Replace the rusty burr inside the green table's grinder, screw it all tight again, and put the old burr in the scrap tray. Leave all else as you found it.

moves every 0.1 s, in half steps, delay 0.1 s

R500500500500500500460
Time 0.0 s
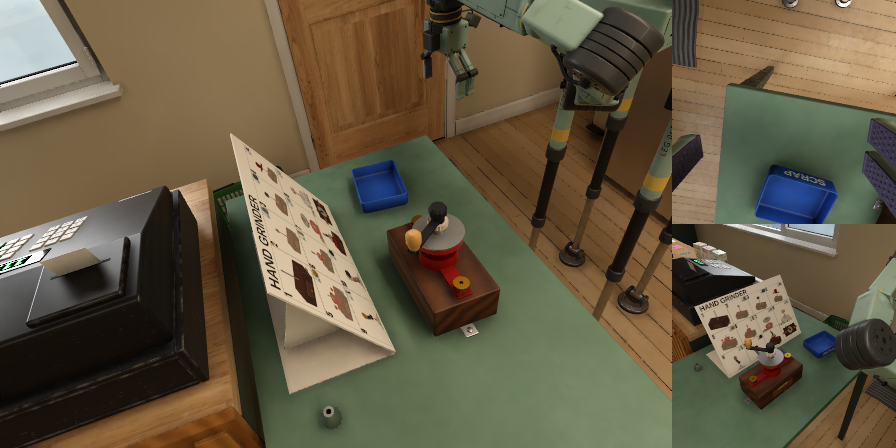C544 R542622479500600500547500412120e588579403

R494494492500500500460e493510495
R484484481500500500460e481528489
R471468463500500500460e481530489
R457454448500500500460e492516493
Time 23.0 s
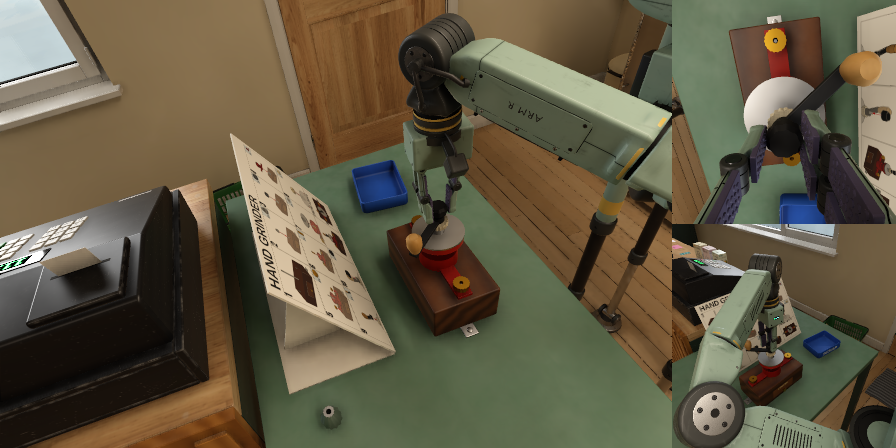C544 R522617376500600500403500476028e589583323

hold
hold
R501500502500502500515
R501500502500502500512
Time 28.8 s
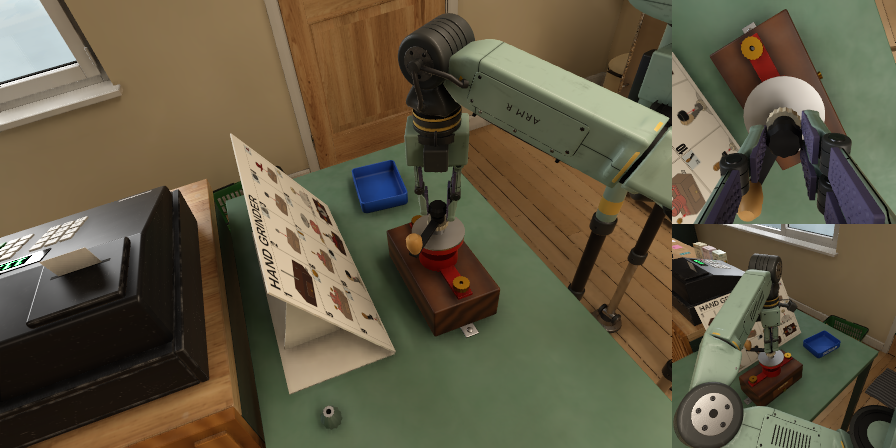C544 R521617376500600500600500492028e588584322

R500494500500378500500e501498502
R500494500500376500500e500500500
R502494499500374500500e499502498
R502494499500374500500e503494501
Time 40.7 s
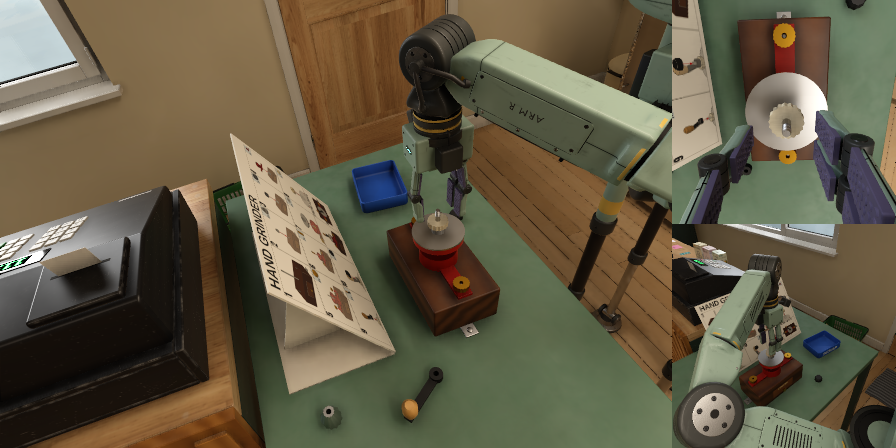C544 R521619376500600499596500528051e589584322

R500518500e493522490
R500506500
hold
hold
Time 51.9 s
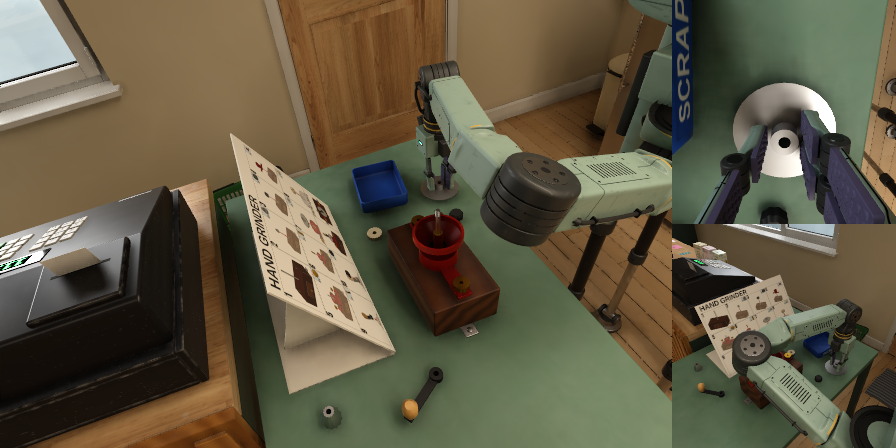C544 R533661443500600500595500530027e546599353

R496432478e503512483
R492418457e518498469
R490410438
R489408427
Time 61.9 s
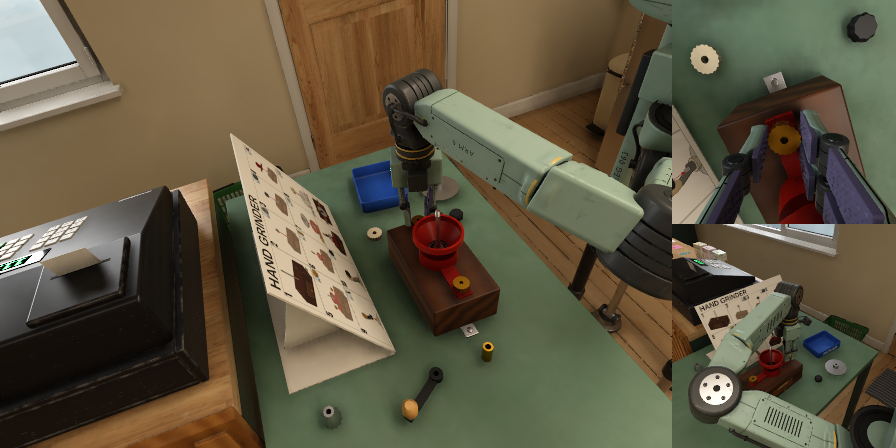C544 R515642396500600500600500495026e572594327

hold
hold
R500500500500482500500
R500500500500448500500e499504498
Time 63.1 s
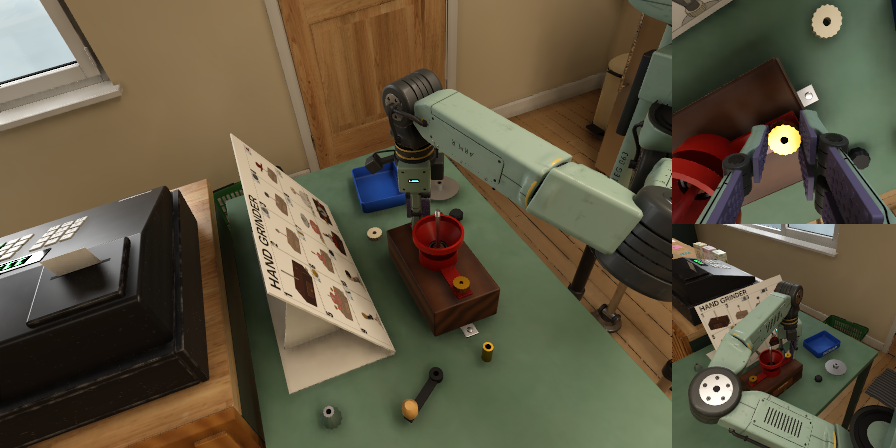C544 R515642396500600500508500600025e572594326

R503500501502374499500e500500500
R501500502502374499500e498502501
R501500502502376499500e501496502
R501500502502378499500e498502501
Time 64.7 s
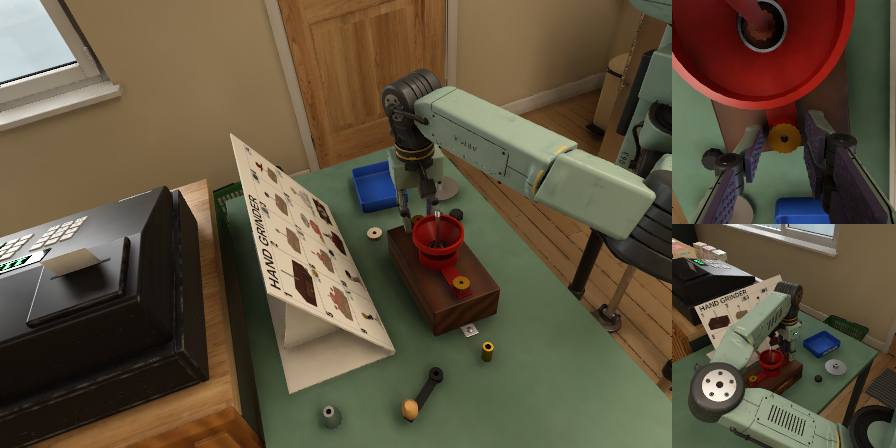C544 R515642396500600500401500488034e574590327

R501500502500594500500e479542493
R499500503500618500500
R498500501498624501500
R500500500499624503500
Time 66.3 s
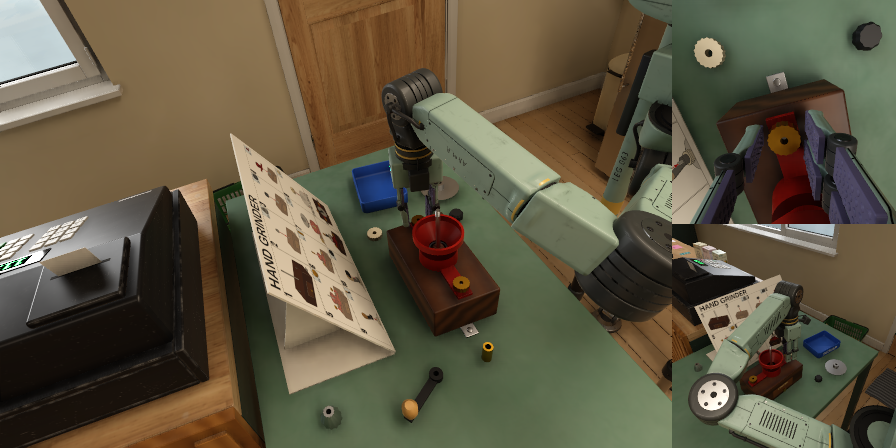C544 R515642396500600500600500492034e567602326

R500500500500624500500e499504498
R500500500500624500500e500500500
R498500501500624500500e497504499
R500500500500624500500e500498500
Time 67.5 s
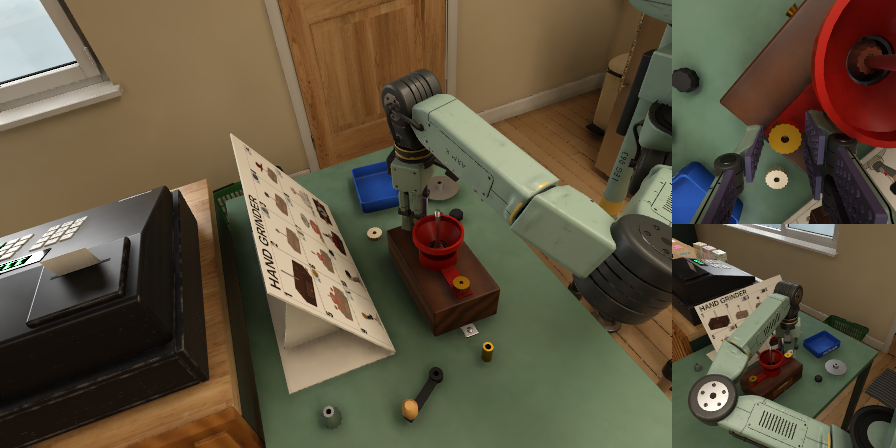C544 R515642396500600500451500413034e567603326

hold
hold
hold
hold
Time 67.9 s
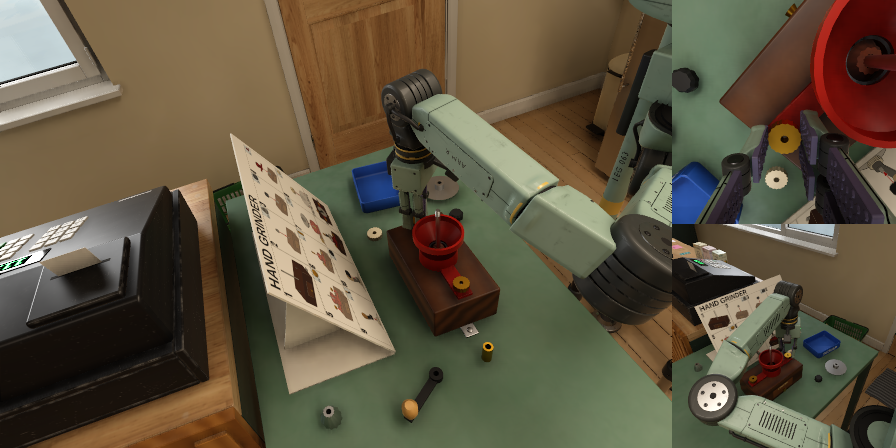C544 R515642396500600500451500413026e567604326

hold
hold
hold
R500500500500492500500
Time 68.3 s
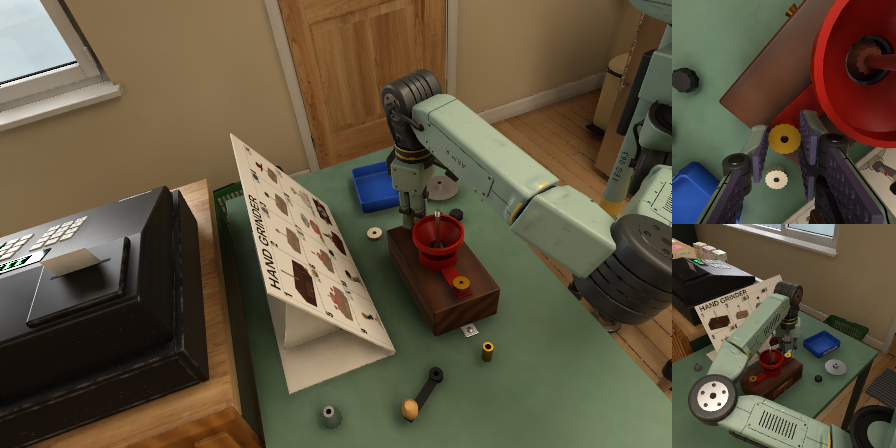C544 R515642396500600500451500413025e567604326

R500500500500450500500
R500500500500406500500
R500500500500382500500
R500500500500376500500
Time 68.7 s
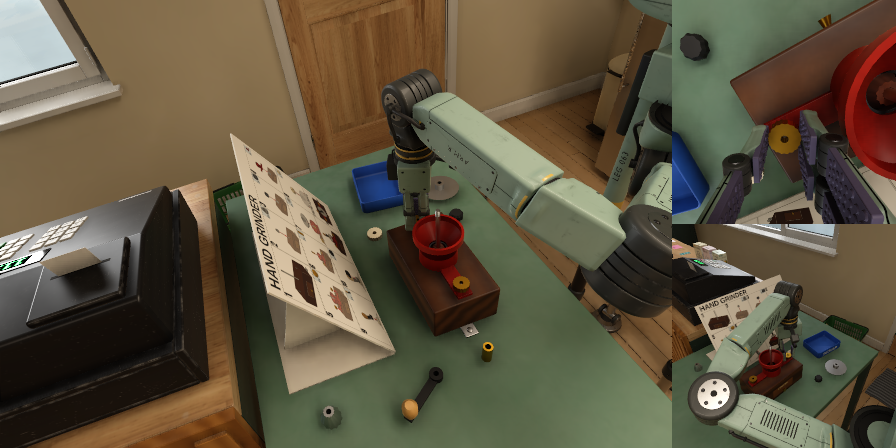C544 R515642396500600500494500400025e569600326

R500500500500378500500e513472505
R500500500500378500500e505488502
R500500500500376500500e500500500
R500500500500374500500e498502501
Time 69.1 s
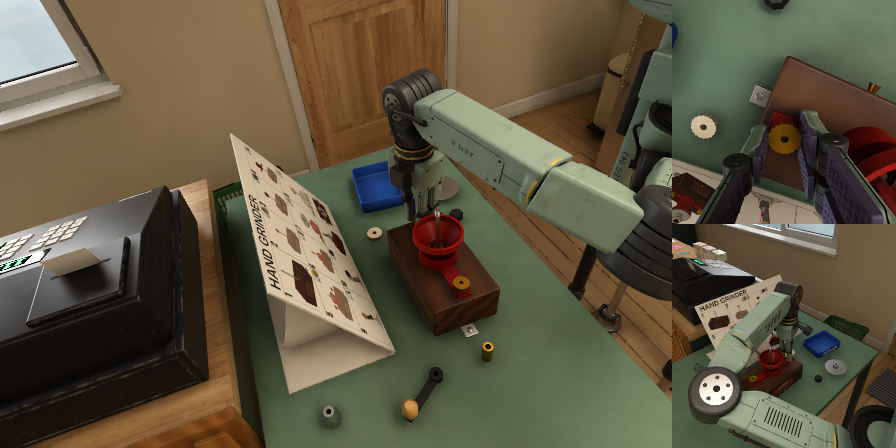C544 R515642396500600500573500432025e572594326

R500500500500376500500e503496501
R500500500500376500500e500500500
R500500500500378500500e501496502
R500500500500378500500e500500500
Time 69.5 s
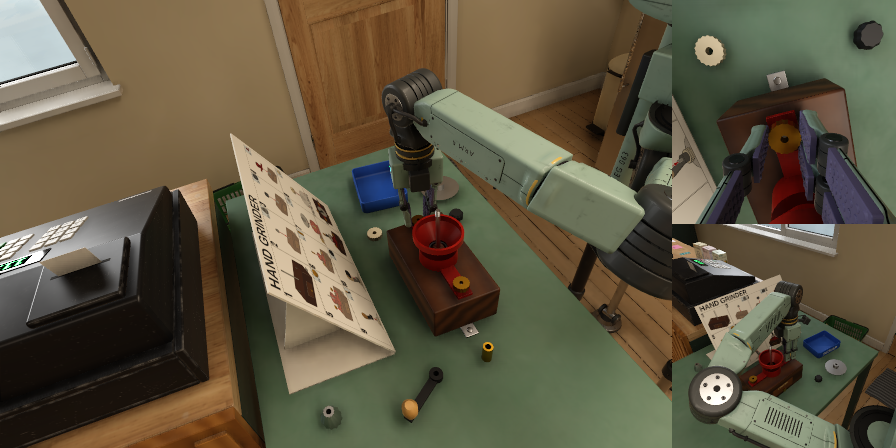C544 R515642396500600500599500515025e572594327

R500500500500378500500e500500500
R500500500500376500500e500498500
R501500502500376500500e499502498
R501500502500378500500e499504498
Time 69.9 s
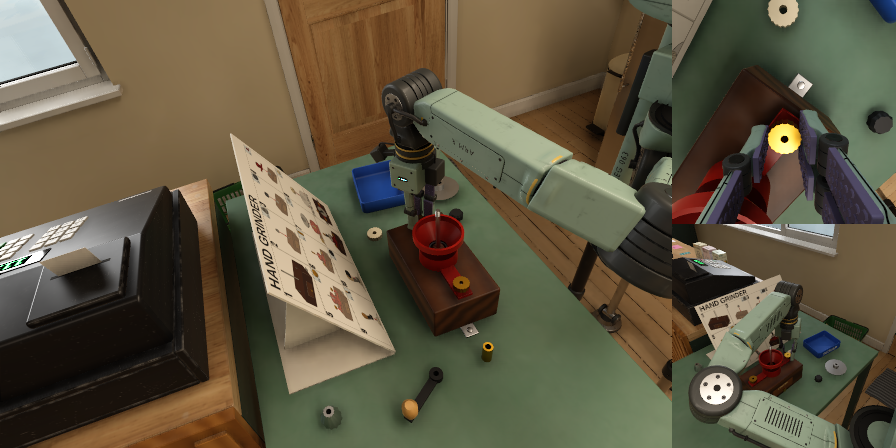C544 R515642396500600500550500587025e572593327

R500500500500376500500e499506498
R500500500500376500500e499506498
R500500500500374500500e502498499
R501500502500378500500e499502498
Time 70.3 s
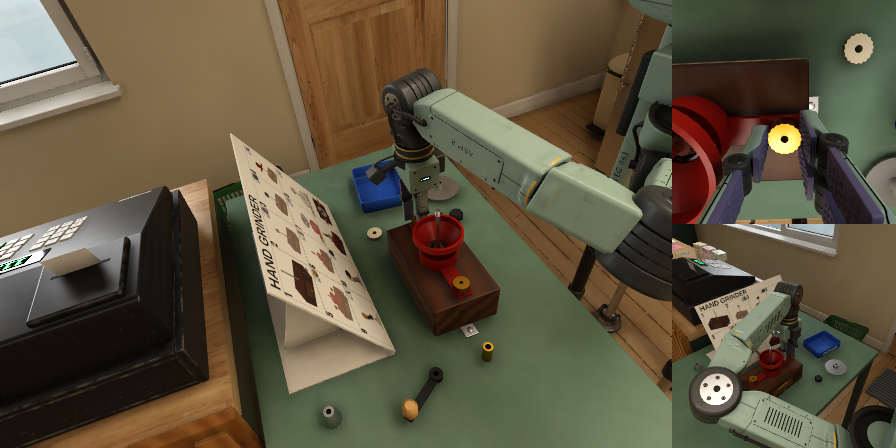C544 R515642396500600500464501593025e571594327

R501500502501376502500e502498499
R500500500501376502500e502500499
R500500500500376500500e508486503
R500500500500388500500e503496501
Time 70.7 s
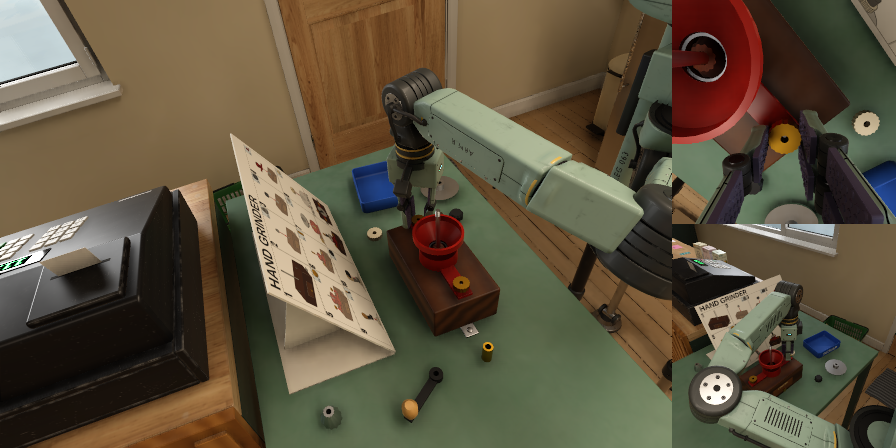C544 R515642396500600500405500530025e572594327

R500500500500428500500e498506496
hold
hold
hold
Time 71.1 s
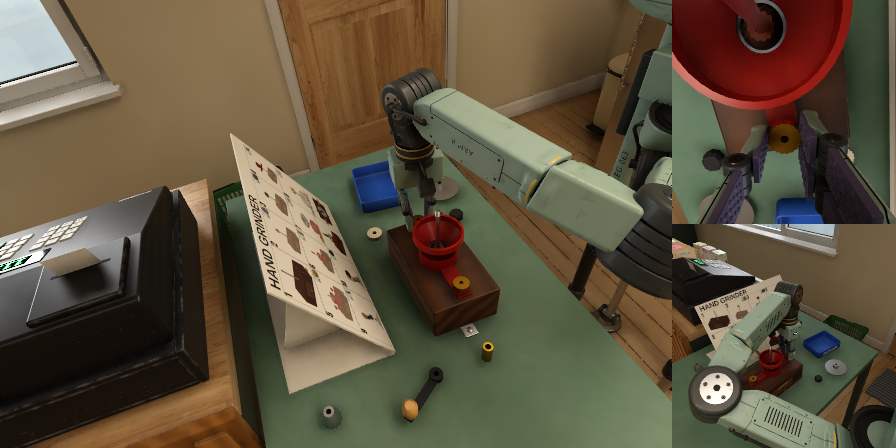C544 R515642396500600500401500488025e572594327

R500500500500500500514
R500500500500500500509
hold
hold
R500500500501508502500
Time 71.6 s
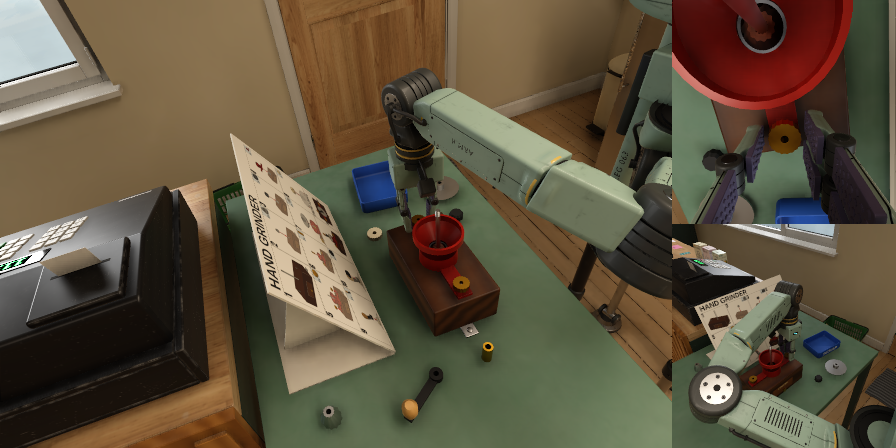C544 R515642396500600500401500488034e572594327

R499500503501548502500
R499500503500592500500
R498500501499616498500e474550497
R500500500500624500500e479544497
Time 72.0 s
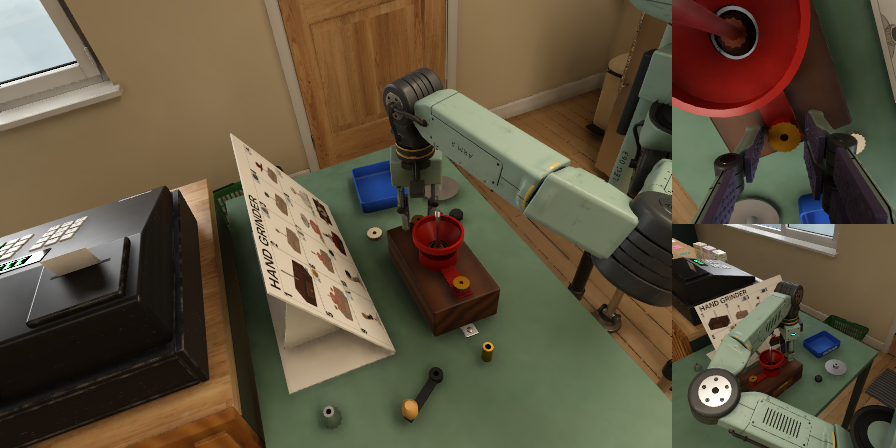C544 R515642396500600500402500520034e570597326

R500500500500624500500e492520497
R500500500498624501500e503492501
R500500500498624501500e501496502
R500500500500624500500e500500500
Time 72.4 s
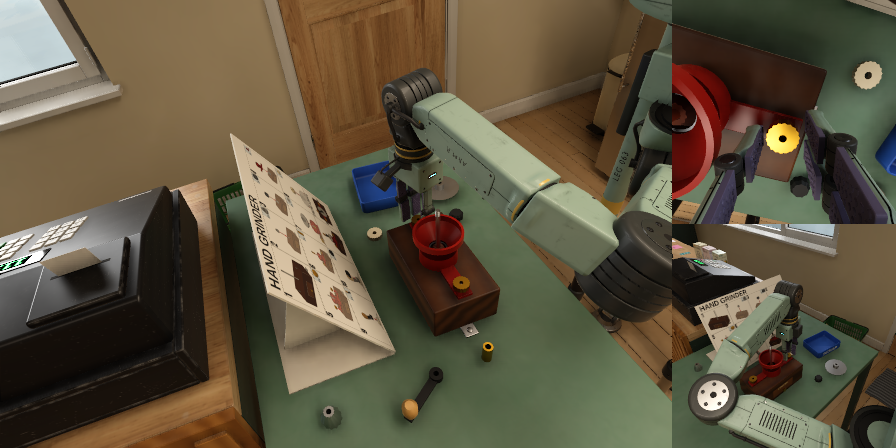C544 R515642396500600500455500589034e568602326

R500500500500624500500e497506499
R500500500500624500500e503494501
R500500500500624500500e498502501
R500500500500624500500e502498499
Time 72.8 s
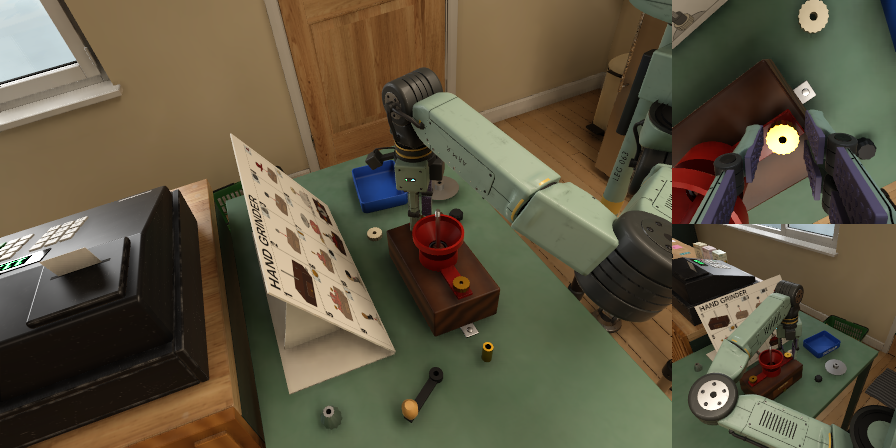C544 R515642396500600500541500591034e568602326

R500500500500622500500e497506499
R500500500500622500500e500500500
R498500501500624500500e498502501
R500500500500626500500e503492501
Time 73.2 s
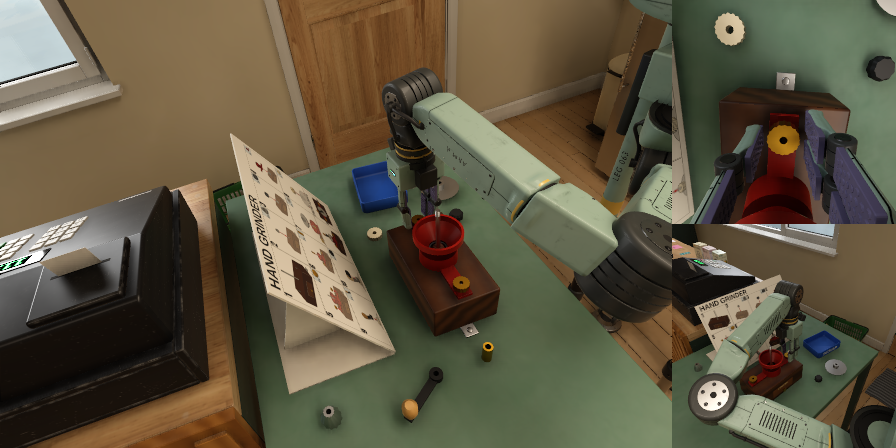C544 R515642396500600500597500526034e567603326

R500500500500622500500e501504497
R500500500500624500500e502498499
R501500502500622500500e497506499
R500500500500624500500e500498500
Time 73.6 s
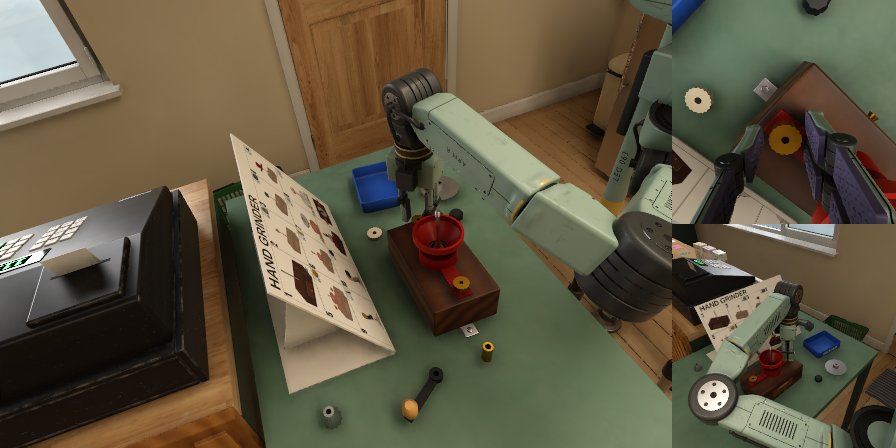C544 R515642396500600500580500441034e567602326

R500500500500624500500e503494501
R500500500498624501500e501496502
R502500499500624500500e498512496
R502500499500614500500e503502496
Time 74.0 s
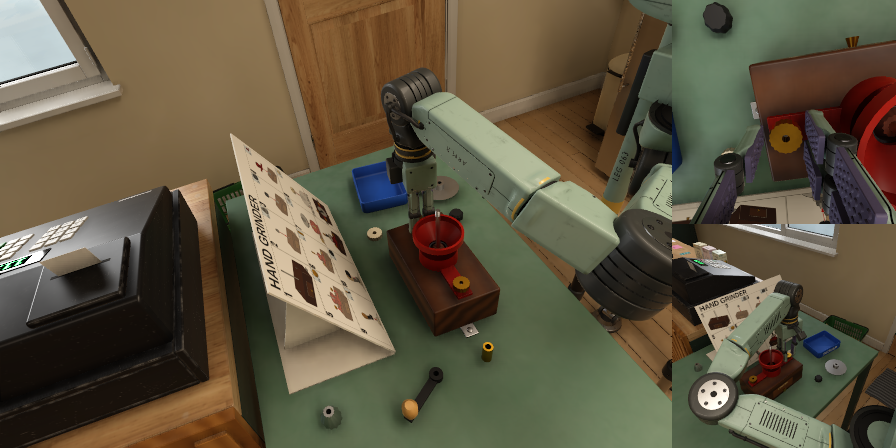C544 R515642396500600500504500400034e567602326

R499500498500574500500
hold
R500500500
R500500500500500500500
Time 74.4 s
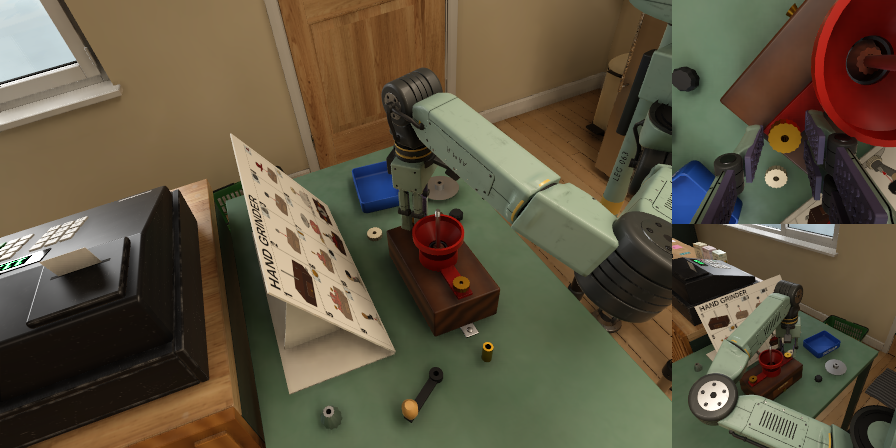C544 R515642396500600500451500413034e567603326

hold
R500500500
R500500500500500500466
hold
hold
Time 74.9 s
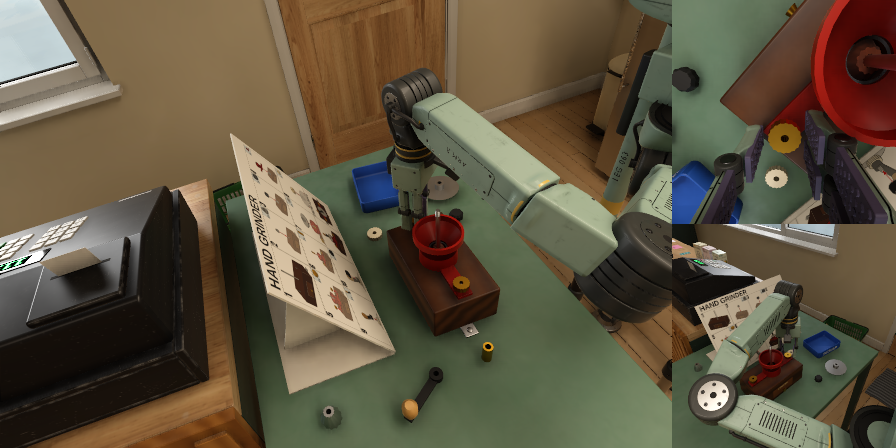C544 R515642396500600500451500413033e567603326

hold
hold
hold
hold
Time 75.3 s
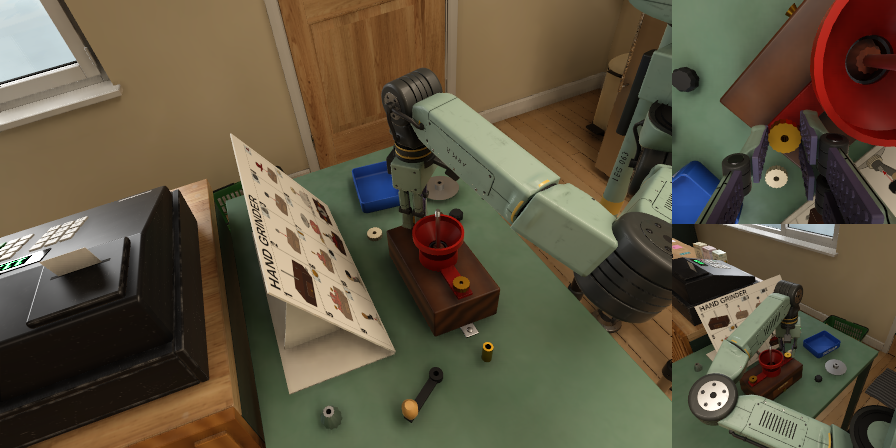C544 R515642396500600500451500413025e567603326

hold
R500500500500492500500
R500500500500450500500e513476500
R500500500500406500500
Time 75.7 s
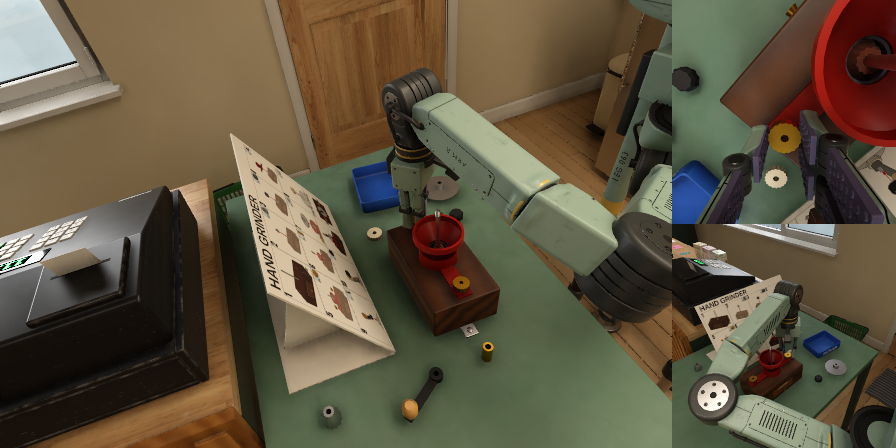C544 R515642396500600500453500412025e567603326

R500500500500384500500
R500500500500378500500e515470504
R500500500500378500500e510482502
R500500500500374500500e502498499
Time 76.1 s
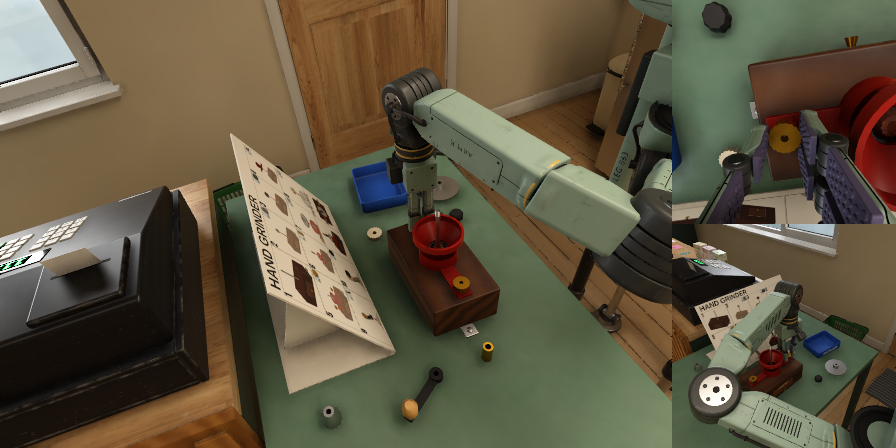C544 R515642396500600500526500403025e571595326

R500500500500376500500e502496499
R500500500500376500500e499502498
R501500502500376500500e501502497
R501500502500376500500e502498499
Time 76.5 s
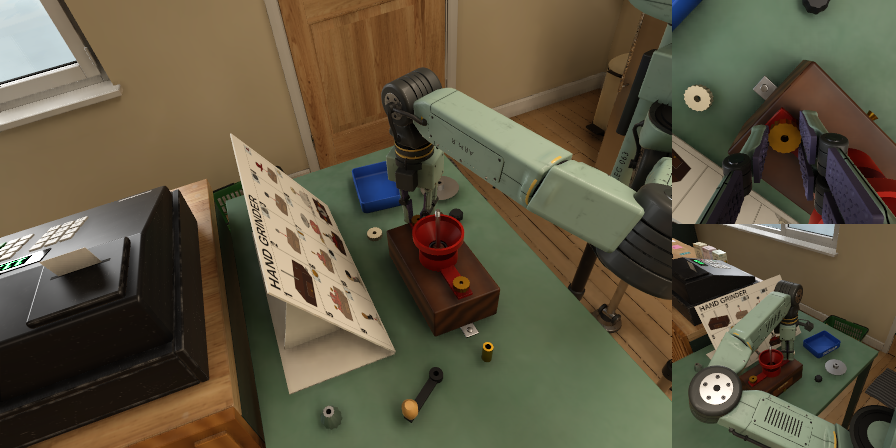C544 R515641396500600500592500460025e572594327

R501500502500376500500e500500500
R501500502500374500500e504494500
R501500502500376500500e499504498
R501500502501378502500e502500499
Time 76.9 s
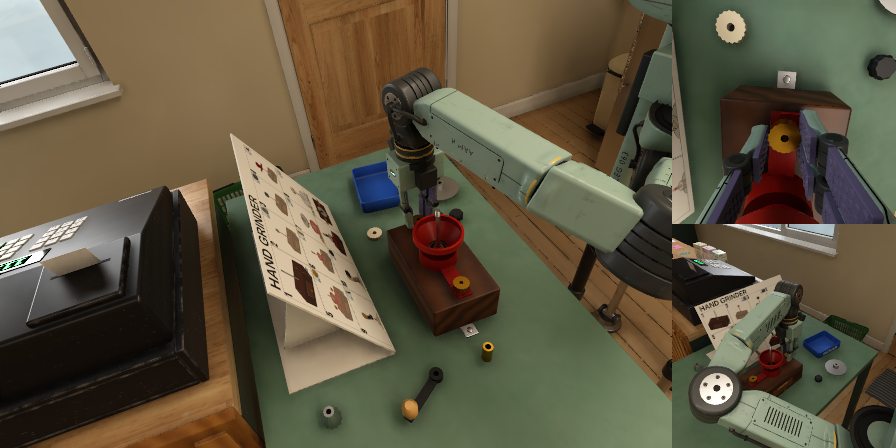C544 R515641396500600499588500547025e572593327

R501500502501376502500e502500499
R501500502500374500500e500500500
R501500502500374500500e499496503
R500500500500374500500e499502498
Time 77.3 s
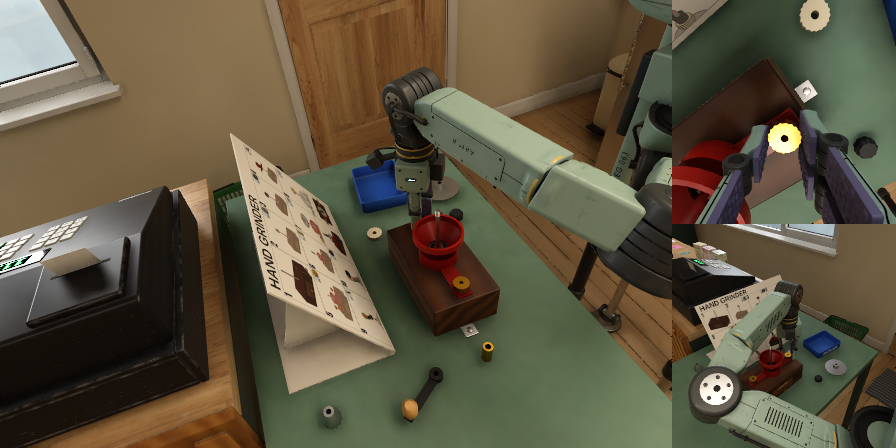C544 R515641396500600500520500598025e572594327

R500500500500374500500e503496501
R500500500500376500500e500500500
R500500500500376500500e496510497
R498500501500378500500e500500500
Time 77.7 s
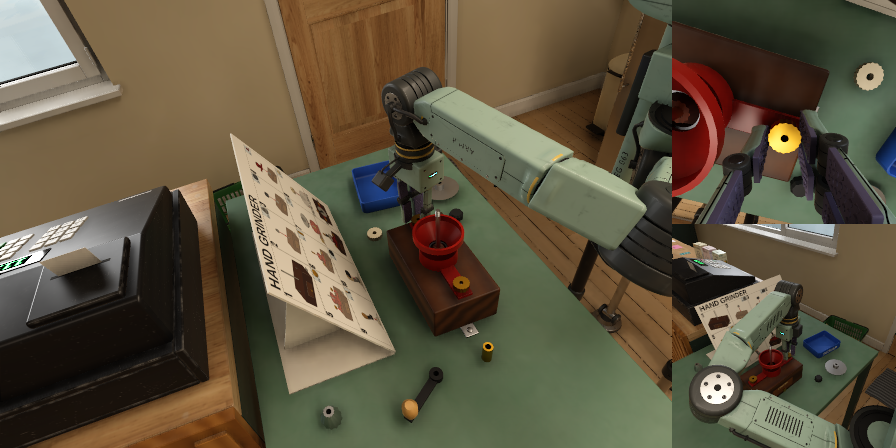C544 R515641396500600500435501576025e572593327

R500500500500376500500e502498499
R500500500501386502500e504492500
R500500500500428500500
R500500500500474500500
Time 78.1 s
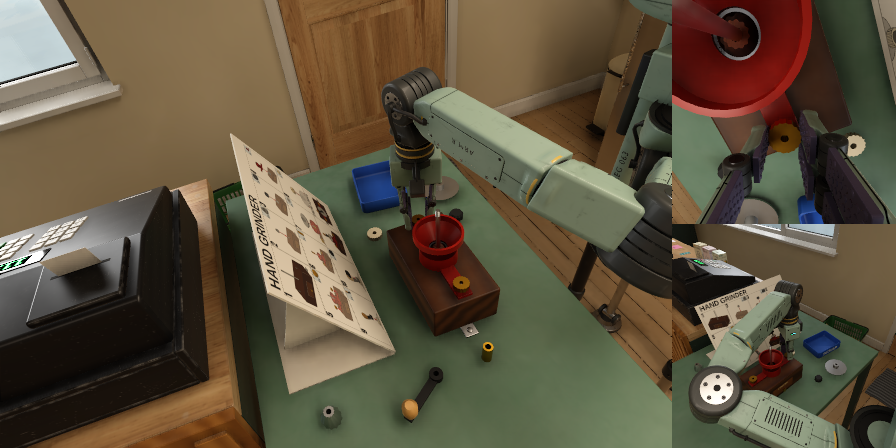C544 R515641396500600500400500499025e572593327

hold
hold
R500500500500500500514
R500500500500500500509
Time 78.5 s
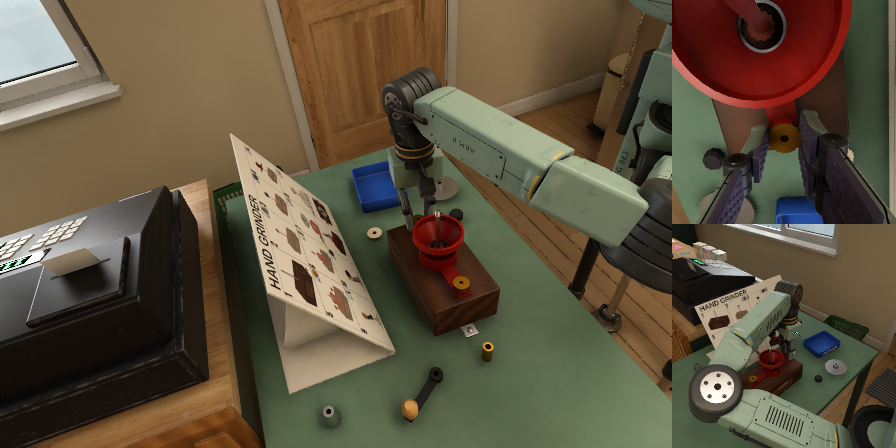C544 R515641396500600500401500488025e572592327

hold
hold
R500500500500508500500
R500500500500548500500
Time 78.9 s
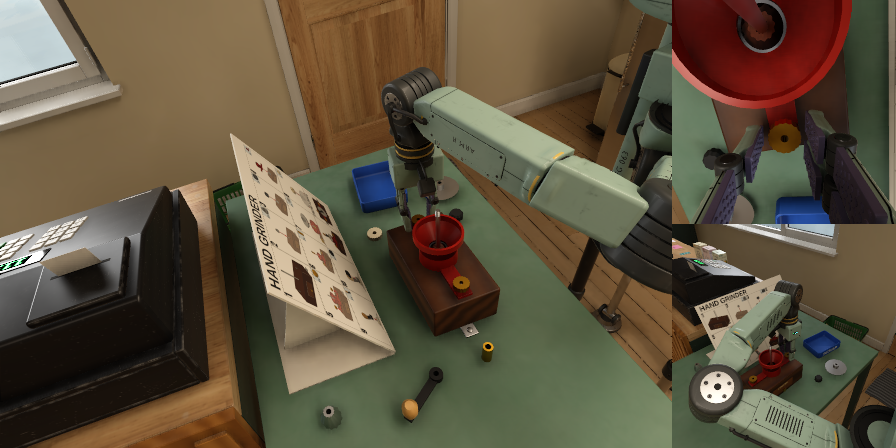C544 R515641396500600500401500488034e572592327

R499500503500594500500
R498502501500616500500e475552494
R500500500500622500500
R500500500500622500500e490520498
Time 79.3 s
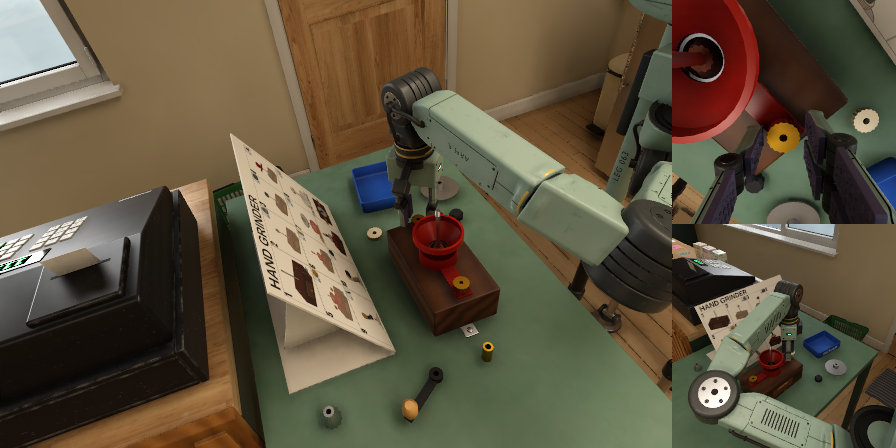C544 R515641396501600500415500552034e569599326

R498500501501622502500
R500500500500622500500e502498499
R500502500498622501500
R500498500498622501500e503494501
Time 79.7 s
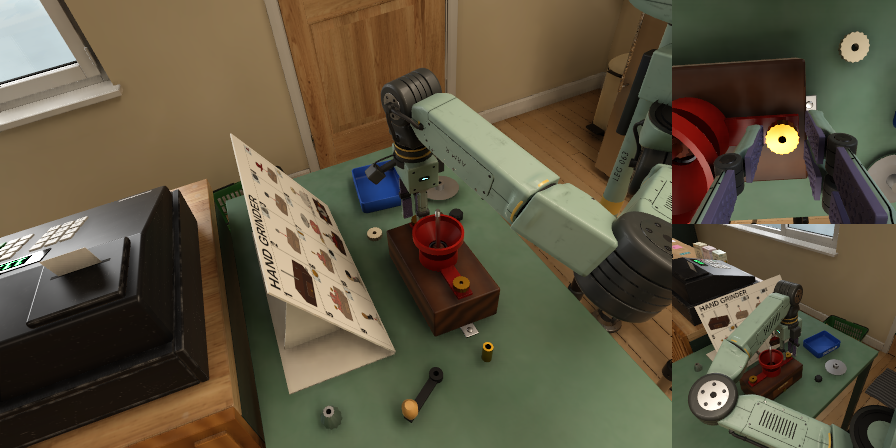C544 R515641396500600500487500599034e567603326

R500500500500622500500e502498499
R500500500500622500500e504492500
R500500500500626500500e500500500
R500500500500624500500e500500500
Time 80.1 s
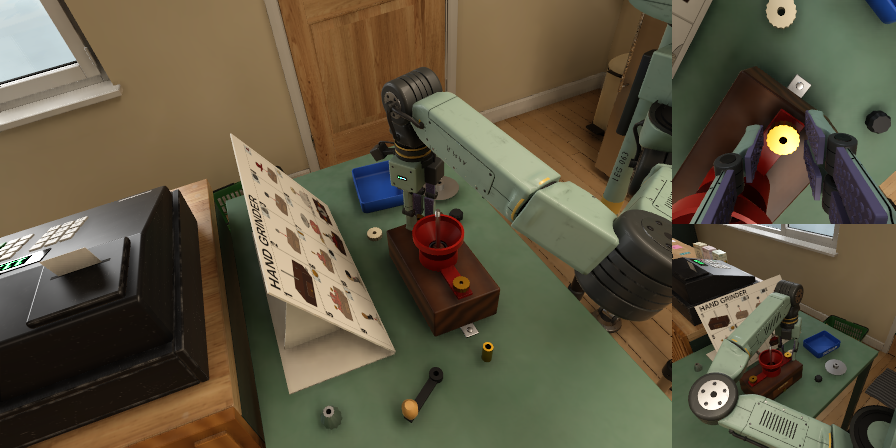C544 R515641396500600500569500573034e567602326

R500500500500622500500e502496499
R500502500500622500500e500500500
R500500500500626500500e501496502
R500500500500626500500e498504501
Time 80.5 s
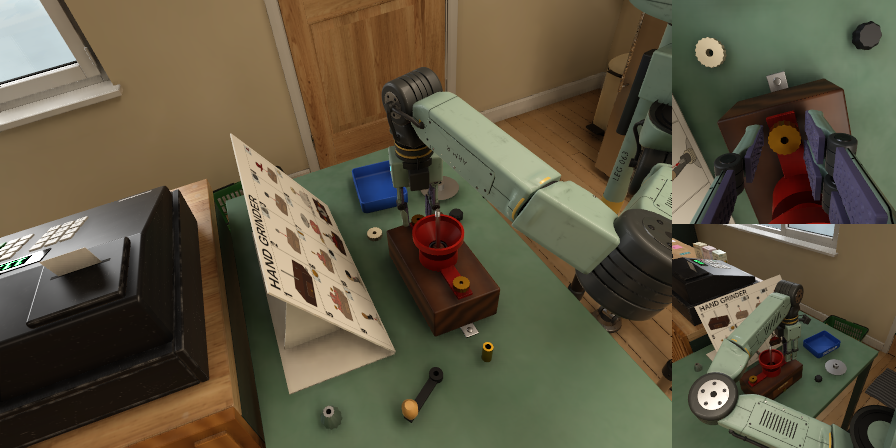C544 R515642396500600500600500492034e568602326

R500500500500624500500e500500500
R501500502500624500500e497506499
R500500500500624500500e503494501
R500500500500624500500e498502501
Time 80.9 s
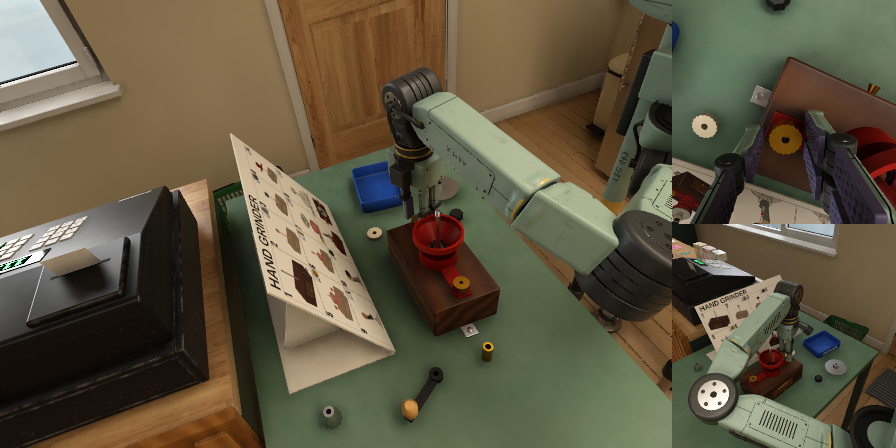C544 R515641396500600500556500417034e567602326

R500500500500624500500e502498499
R500500500500622500500e496508500
R501500497500614500500
R502500499500574500500
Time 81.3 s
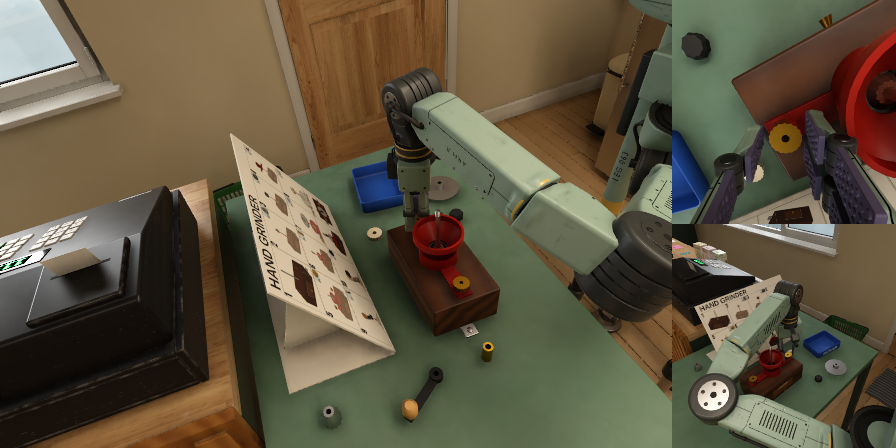C544 R515641396500600500471500404034e567603326

R500500500500526500500
hold
hold
R500500500500500500466
hold
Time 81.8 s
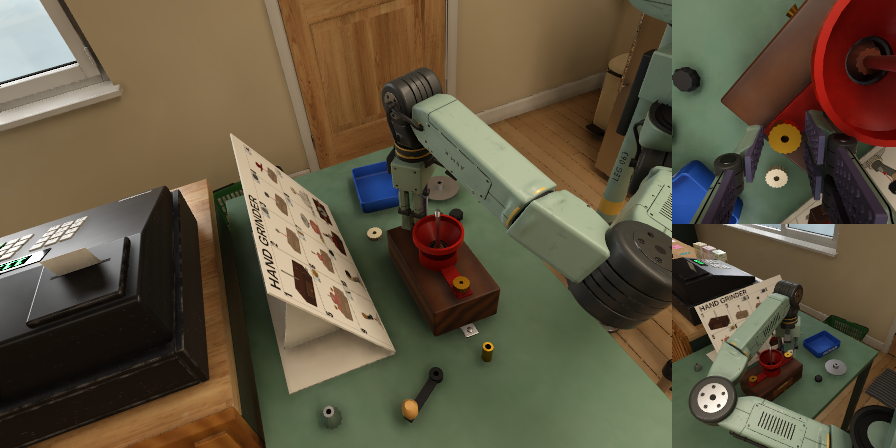C544 R515641396500600500451501413034e566606326

hold
hold
hold
hold
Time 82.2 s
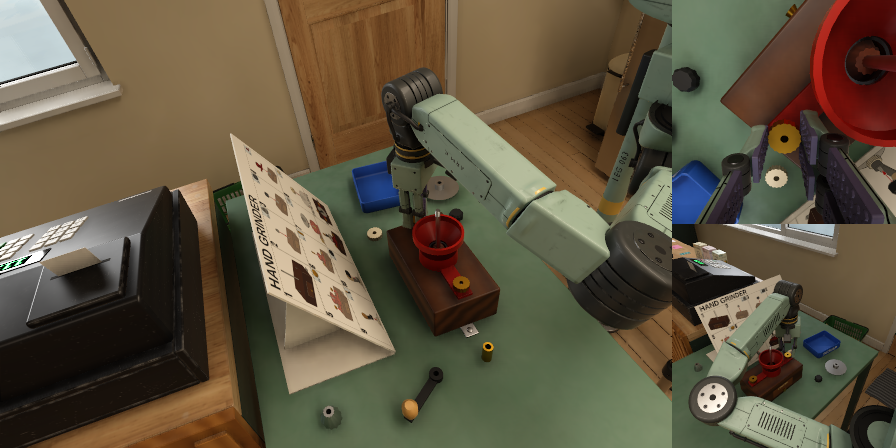C544 R515641396500600500451500413026e566606326

hold
hold
R500500500500492500500
R500500500500456500500
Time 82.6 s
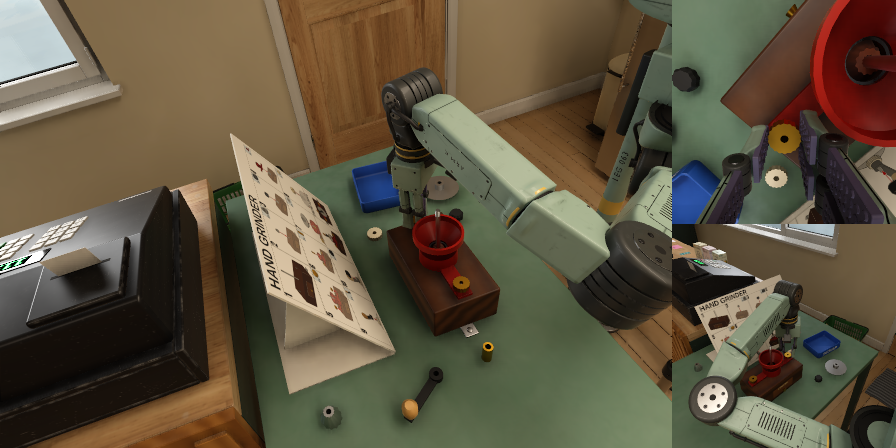C544 R515641396500600500451500413025e566606326

R500500500500414500500
R500500500500388500500
R500500500500380500500e525446506
R500500500500376500500
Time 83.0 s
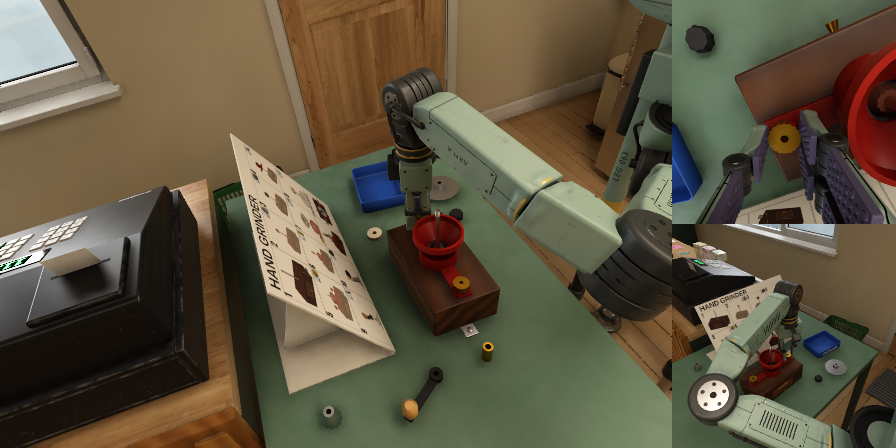C544 R515641396500600500501500400025e569601326

R500498500500376500500e512472505
R500498500500376500500e504488505
R500498500500378500500e499498503
R500498500500374500500e497498504
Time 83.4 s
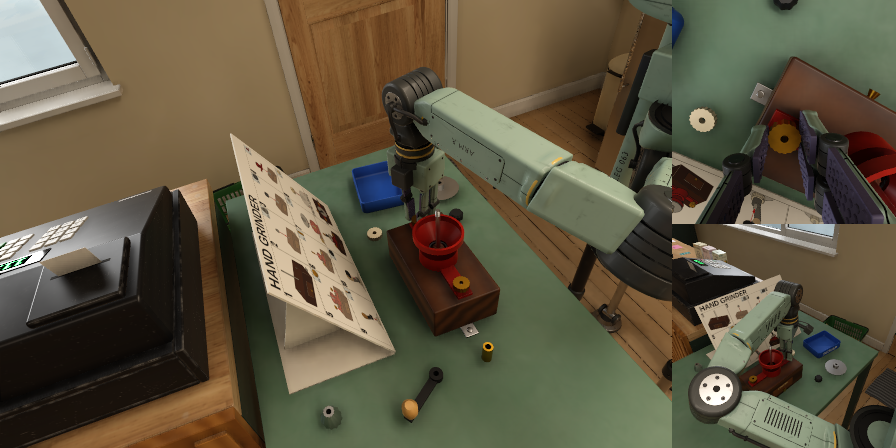C544 R515641396500600500578500437025e572594327

R500498500500374500500e498500501
R500498500500376500500e496506500
R500496500502378499500e498502501
R500496500502376499500e500500500
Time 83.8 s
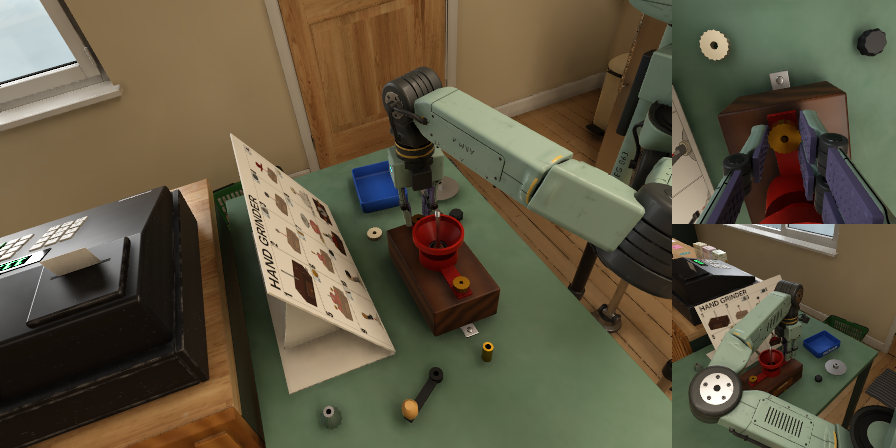C544 R515641396500600500597500523025e572594327

R500496500500376500500e500500500
R500496500500376500500e501496502
R500496500500376500500e500500500
R501496502500376500500e503494501
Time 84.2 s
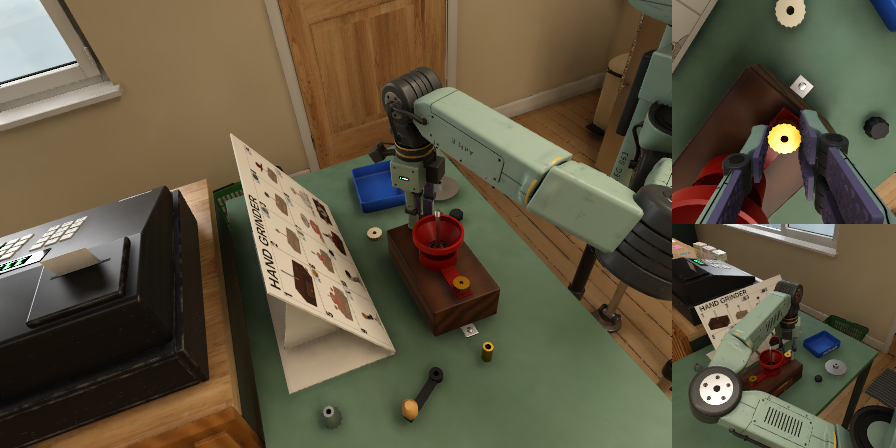C544 R515641396500600500543500590025e572594327

R501496502502376499500e500498500
R501496502500374500500e502498499
R500496500500376500500e502498499
R500496500501378502500e499504498
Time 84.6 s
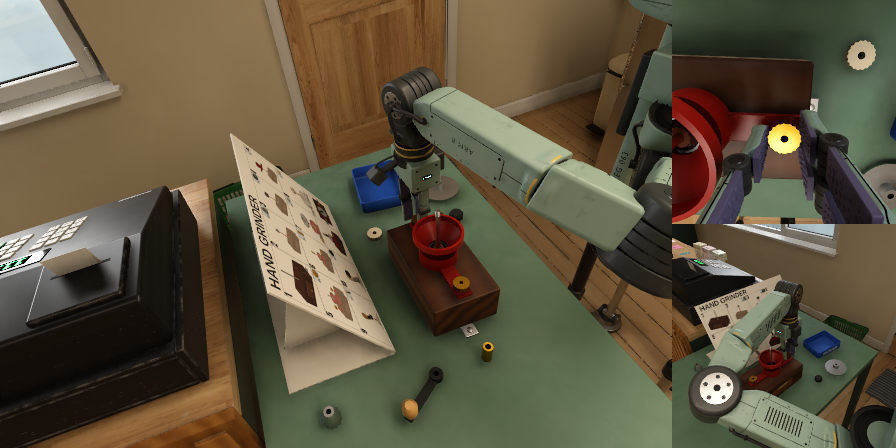C544 R515641396500600499456501590025e572593327

R501496502500378500500e500500500
R501496502500380500500e499502498
R501496502501392502500
R500498500500432500500e507488501
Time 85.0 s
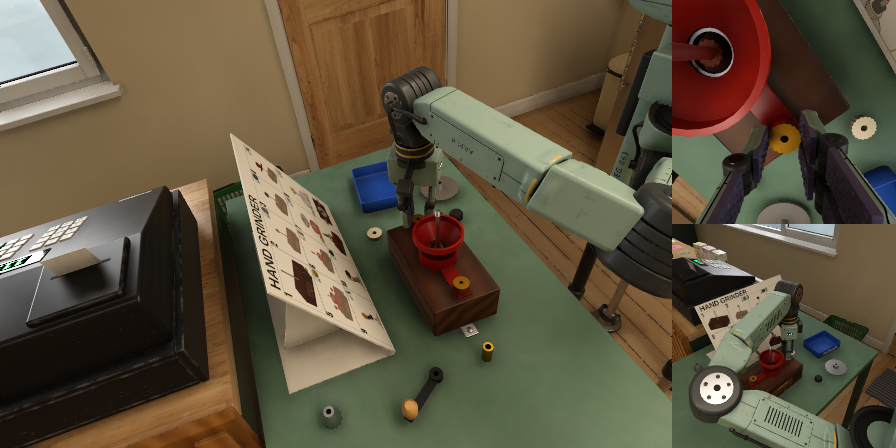C544 R515641396500600500403500525025e572594327

R500500500500474500500
hold
hold
R502484504500510500500
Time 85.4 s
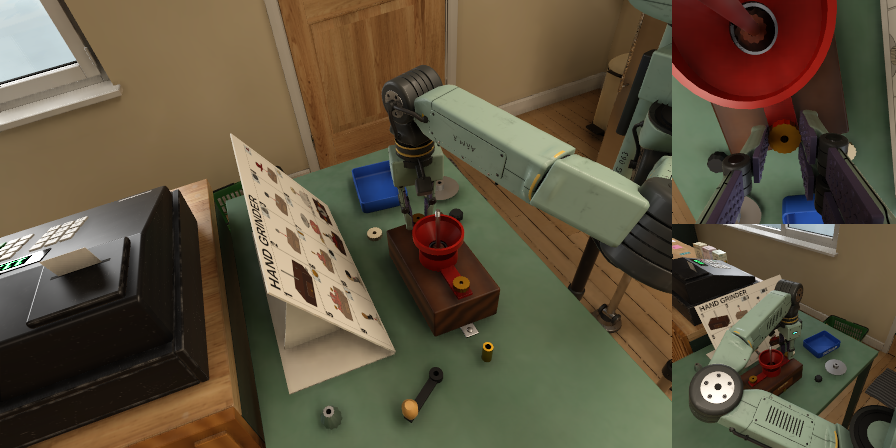C544 R515641396500600500400500494025e573592327

R500466509500526500500
R501456524500554500500
R502456537500578500500
R504466549500594500500
